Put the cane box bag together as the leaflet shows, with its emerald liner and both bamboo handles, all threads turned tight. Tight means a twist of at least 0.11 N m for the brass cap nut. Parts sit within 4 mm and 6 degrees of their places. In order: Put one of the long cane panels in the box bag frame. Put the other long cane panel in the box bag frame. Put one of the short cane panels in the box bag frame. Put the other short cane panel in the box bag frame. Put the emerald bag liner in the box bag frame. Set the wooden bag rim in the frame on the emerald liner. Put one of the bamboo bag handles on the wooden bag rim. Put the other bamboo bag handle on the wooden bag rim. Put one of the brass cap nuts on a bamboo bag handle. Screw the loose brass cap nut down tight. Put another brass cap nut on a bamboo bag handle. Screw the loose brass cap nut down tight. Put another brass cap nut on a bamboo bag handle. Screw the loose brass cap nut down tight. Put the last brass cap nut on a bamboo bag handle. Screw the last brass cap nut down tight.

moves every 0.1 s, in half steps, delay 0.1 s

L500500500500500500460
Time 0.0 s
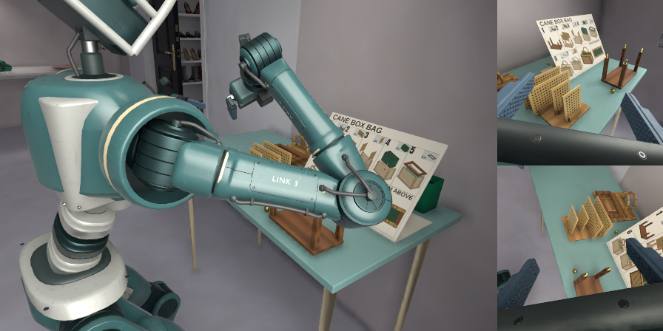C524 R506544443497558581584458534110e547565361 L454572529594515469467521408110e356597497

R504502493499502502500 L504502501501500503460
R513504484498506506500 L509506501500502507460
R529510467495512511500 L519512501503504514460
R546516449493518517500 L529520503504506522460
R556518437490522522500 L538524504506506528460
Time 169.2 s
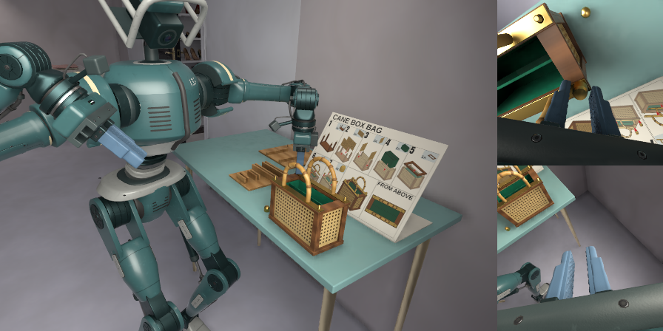C524 R457555371570571508512500401017e360563365 L541601468501600499505501600025e547557543

L500500500499380502500
L500500500500380500500
L500500500500380500500
L500500500500382500500
L500500500500380500500e501496496
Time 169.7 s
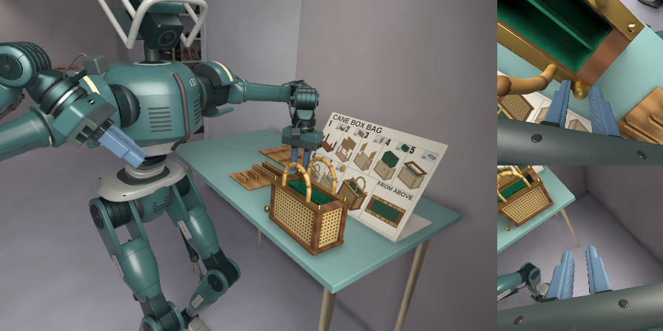C524 R457555371570571508512500401017e360563365 L541601468501600499412501548025e547558543

L500500500500380500500
L500500500500380500500
L500500500500380500500
L500500500500382500500
L500500500500382500500
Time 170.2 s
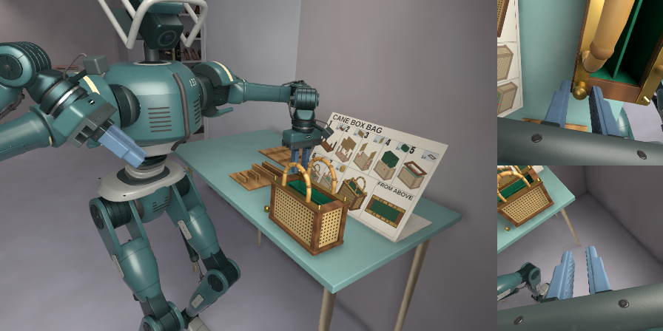C524 R457555371570571508512500401017e360563365 L541601468501600499419500442025e547558542

L500500500500380500500e500498500
L500500500500380500500
L500500500500380500500
L500500500500380500500
L500500500500382500500e501496503
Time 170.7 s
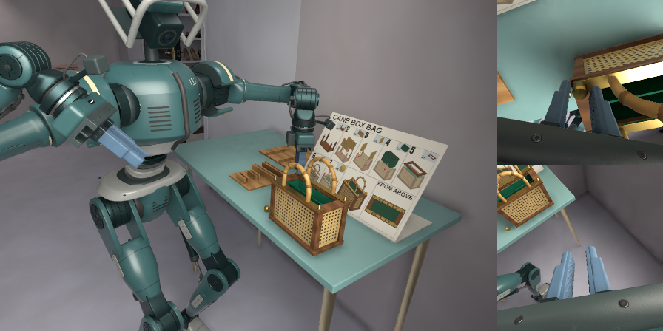C524 R457555371570571508512500401017e360563365 L541601468500600499517499401025e547558542

L500500500500380500500
L500500500500406500500
L500500500500454500500
hold
hold
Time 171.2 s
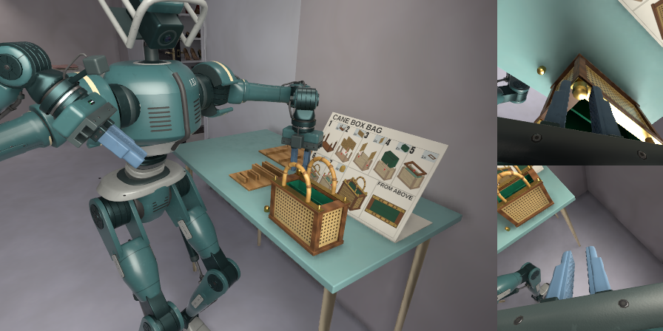C524 R457555371570571508512500401017e360563365 L541601468501600499586499450025e547558542

L500500500499502502475
hold
L500500500500500500500
hold
hold
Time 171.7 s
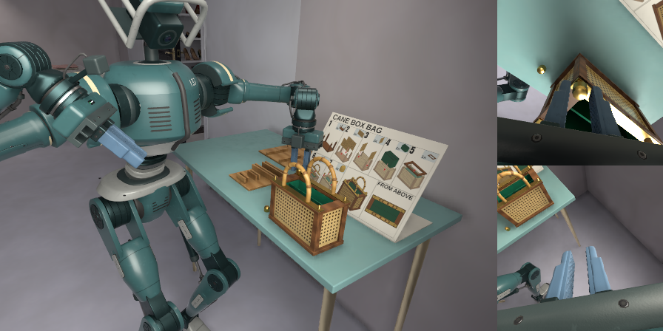C524 R457555371570571508512500401017e360563365 L541601468500600499586499450025e546558543

hold
hold
hold
L500500500500508500500
L500500500500548500500
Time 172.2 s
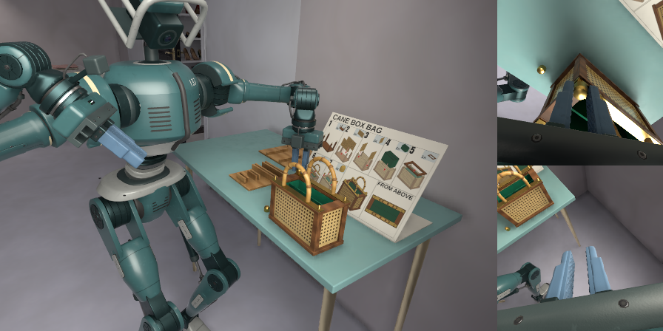C524 R457555371570571508512500401017e360563365 L541601468500600499586499449018e547558543

L500500500500590500500
L500500500500610500500
L500500500500614500500
L500500500500614500500
L500500500500616500500e501494503
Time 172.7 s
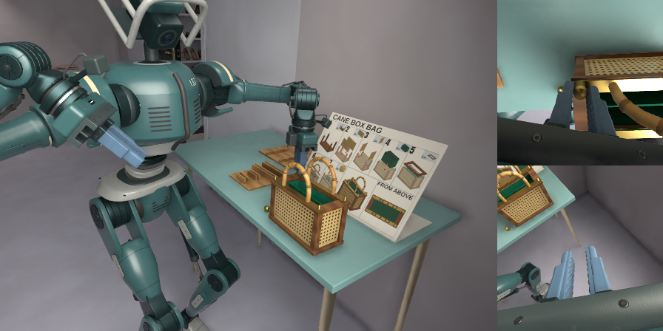C524 R457555371570571508512500401017e360563365 L541601468500600499516499401018e547559542

L500500500500616500500
L500500500500614500500
L500500500500614500500
L501500498500610500500
L501500498498584499500
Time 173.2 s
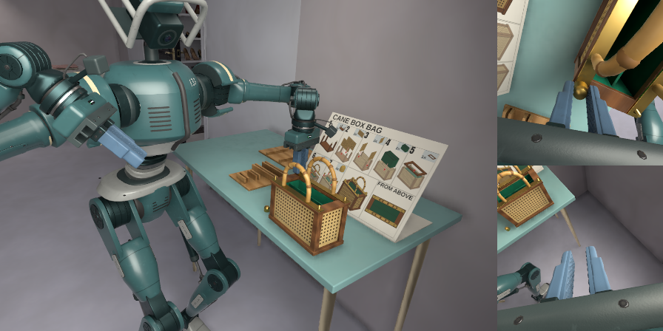C524 R457555371570571508512500401017e360563365 L541601468500600500421500439018e547558542

L501500498498554499500
L500500500500540500500
L500500500500538500500
L500500500500538500500
L501500498500538500500
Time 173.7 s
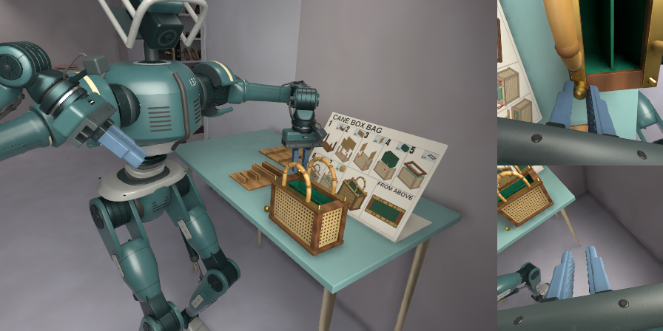C524 R457555371570571508512500401017e360563365 L541601468500600499401500484018e547558542

L501500498500536500500e501492498
L501500498500536500500
L500500500498538499500
L500500500498538499500
L500500500500538500500
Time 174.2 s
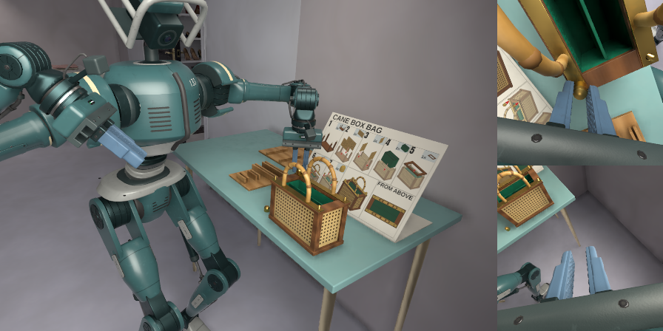C524 R457555371570571508512500401017e360563365 L541601468501600499402501519018e547557543

L500500500500538500500
L500500500500494500500
hold
hold
hold
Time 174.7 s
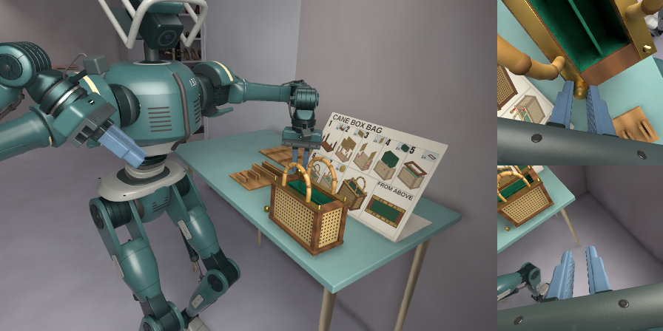C524 R457555371570571508512500401017e360563365 L541601468501600499404501527018e547558543

hold
L500500500500516500500
L500500500500530500500
L500500500500524500500
hold
hold
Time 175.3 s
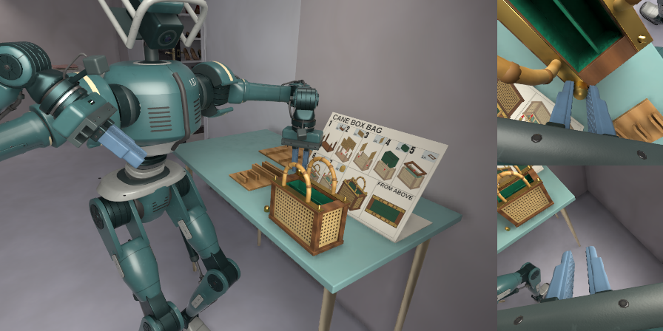C524 R457555371570571508512500401017e360563365 L541601468501600499409501541018e547558543

L500500500500518500500
L500500500500532500500
L500500500500524500500
hold
hold
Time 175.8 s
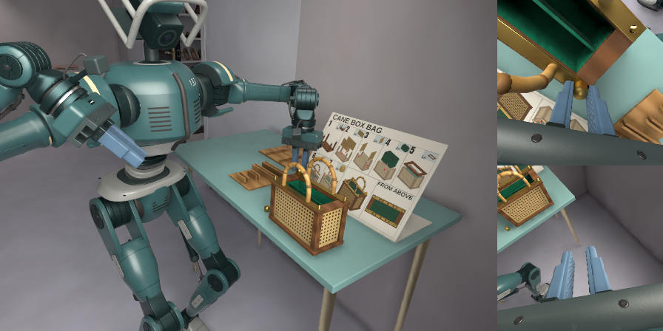C524 R457555371570571508512500401017e360563365 L541601468501600499417501555018e546558543

L500500500500518500500
L500500500500532500500
L500500500500524500500
hold
hold
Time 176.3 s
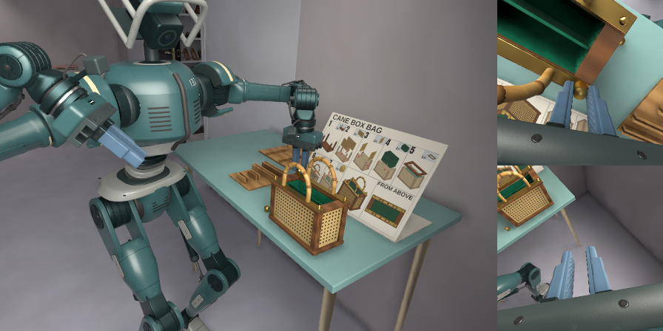C524 R457555371570571508512500401017e360563365 L541601468500600499426501568018e546558543

L500500500500516500500
L500500500500532500500
L500500500500524500500
hold
hold
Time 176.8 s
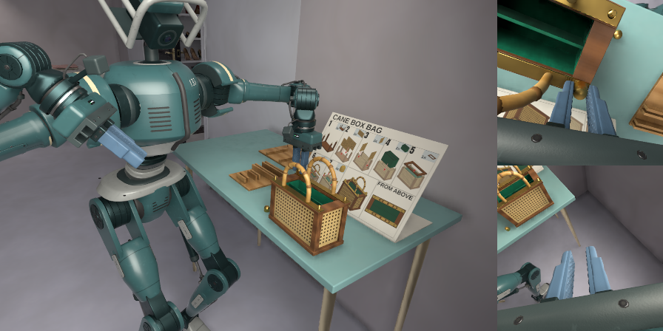C524 R457555371570571508512500401017e360563365 L541601468500600499438501578018e546558543

L500500500500518500500
L500500500500532500500
L500500500500524500500
hold
hold
